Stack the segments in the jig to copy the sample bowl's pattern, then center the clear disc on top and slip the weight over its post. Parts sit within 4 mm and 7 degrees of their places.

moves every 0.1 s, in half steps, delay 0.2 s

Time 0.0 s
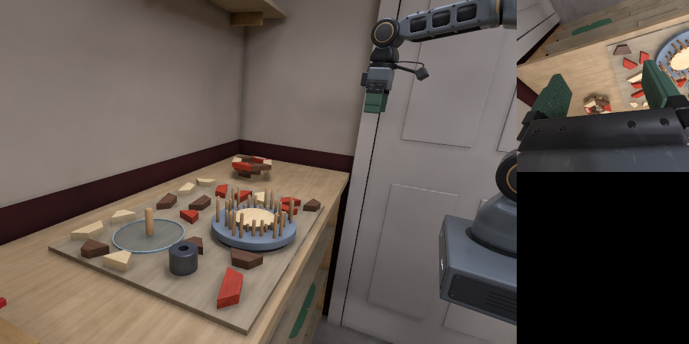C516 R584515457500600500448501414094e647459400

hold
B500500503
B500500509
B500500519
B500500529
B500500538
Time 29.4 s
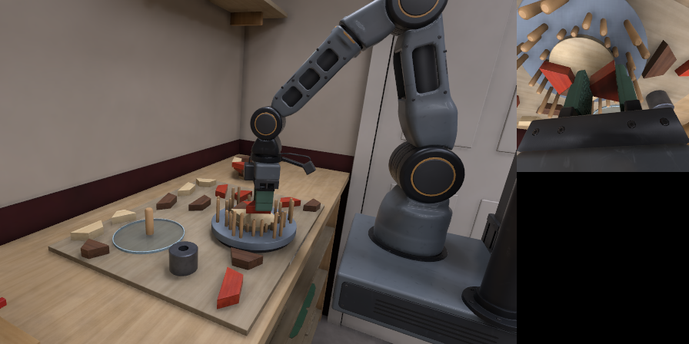C516 R508572409500600500510500400033e568462397

R500508502
R500518500
R500522500
R498520500
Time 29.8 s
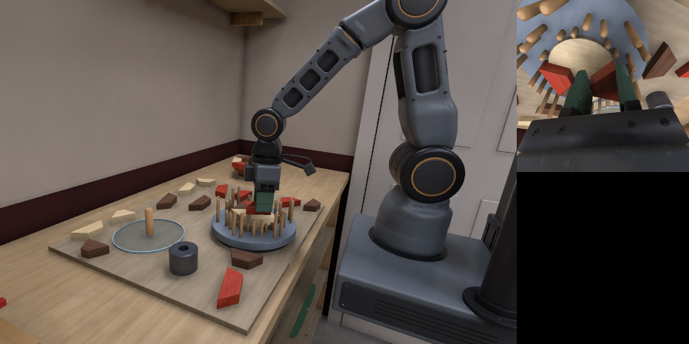C516 R508574410500600500510500400033e567463397

R498518501
R495516503
R498516501
R500516500500500500510
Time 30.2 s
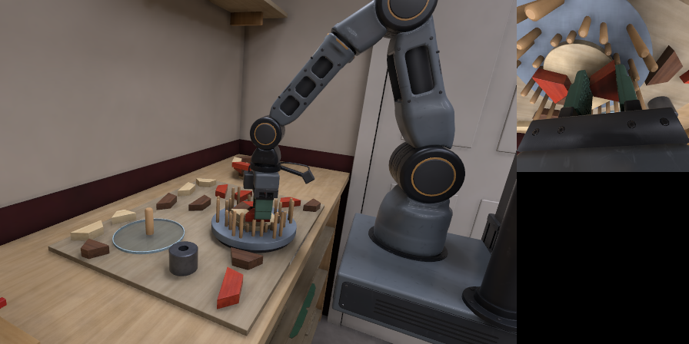C516 R507578410500600500510500400033e563464398

R500510500
hold
hold
hold
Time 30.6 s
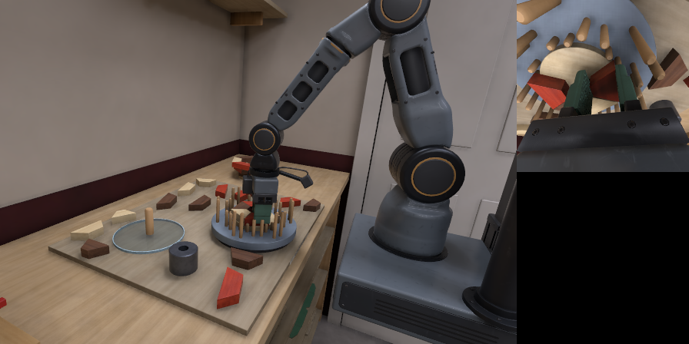C516 R507580410500600500510500400034e562464398

hold
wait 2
R500472500
R494446499501494502500
R469438492503472505500
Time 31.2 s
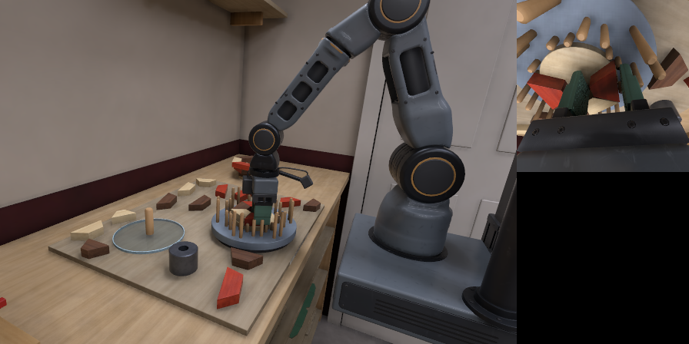C516 R507579410500600500510500400043e563464398

R438446484503448505500
R419466479505434505500
R415484478507428506500
R413494478509426506500
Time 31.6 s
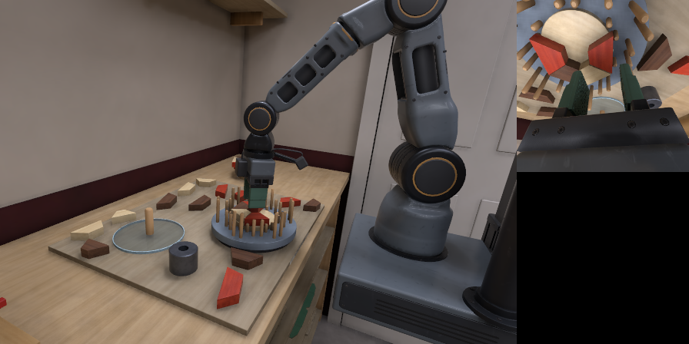C516 R498567407496600502536503407043e564463396

R412500480511426507500
R413506478511428507500
R413508478511428507500
R411512477513426505500
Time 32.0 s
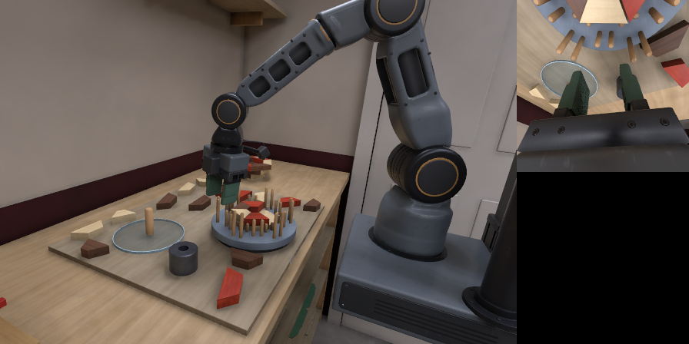C516 R479566402490599505580511441043e553468395

R411514477515426506500
R410514479515428506500
R412516480516428504500
R412518480517428504500
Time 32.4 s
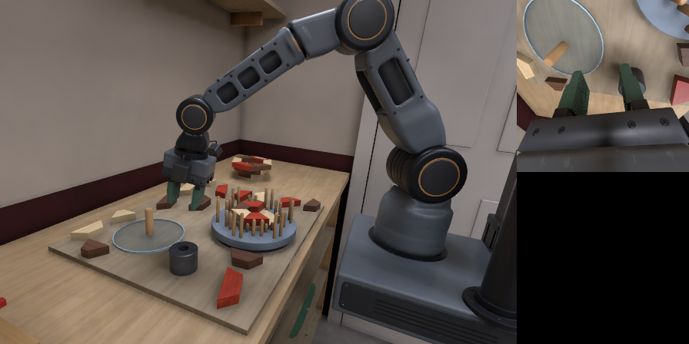C516 R459569397483598507598517494043e540477393

R411520477520428503500
R411522477522428504500
R410524479522428504500
R412528480522430502500
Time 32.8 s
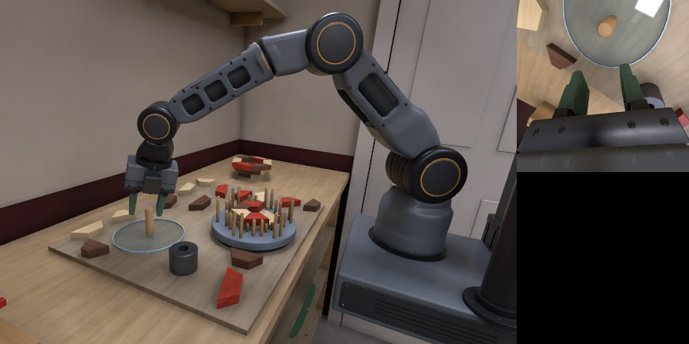C516 R440573391477597510586515549043e527489390

R414530480522434502500
R430530484518446501500
R450528487514462502500
R473518493508480502500
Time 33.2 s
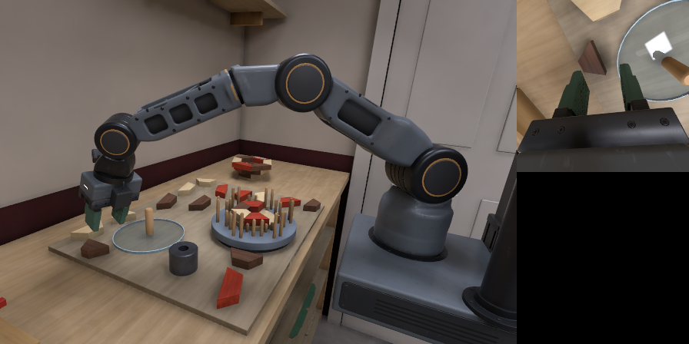C516 R422579386471595513550504586043e517507387

hold
hold
hold
R500514502
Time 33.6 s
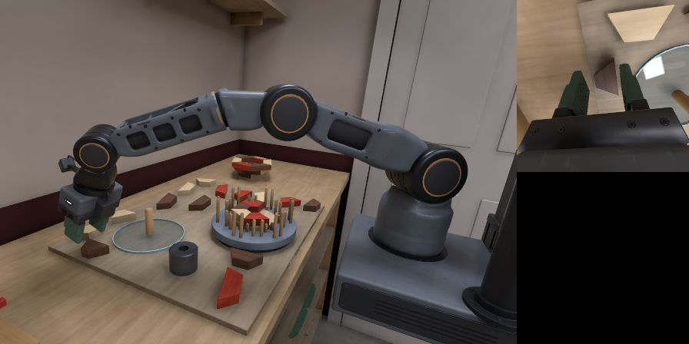C516 R417582385469594513538500592043e515513386

R502528500
R502532500
R500524500
R500518500
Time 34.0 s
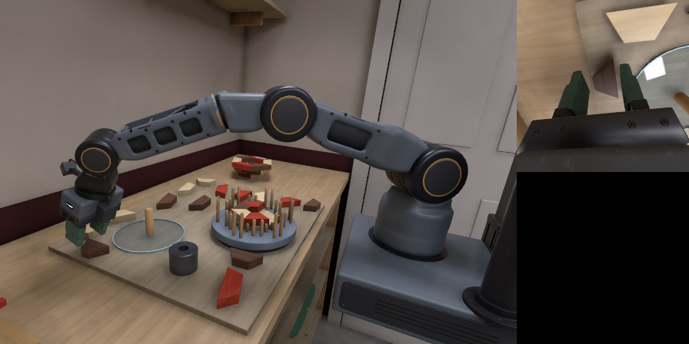C516 R417586385469594513539500592043e514514386

R500510500
R500504500
hold
R500500500500500500460
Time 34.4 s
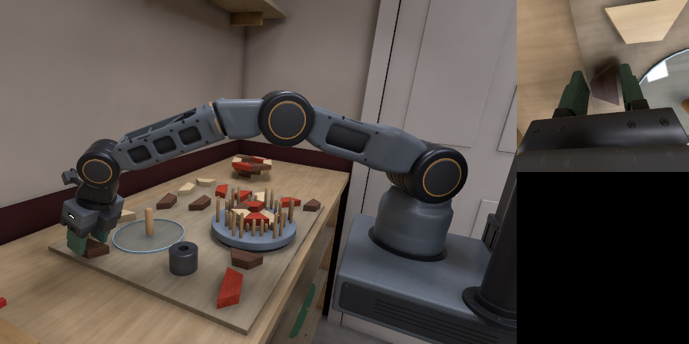C516 R417589385469594513539500592043e514516386

R500500500500500500460
R500500500500500500460
hold
R500500500500500500463
hold
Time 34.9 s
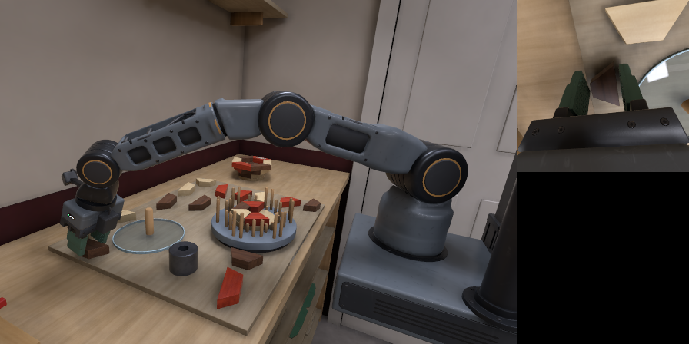C516 R417589385469594513539500592034e514516386

hold
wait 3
R515476506498506500500
R534452511497514497500
R565438521495528497500
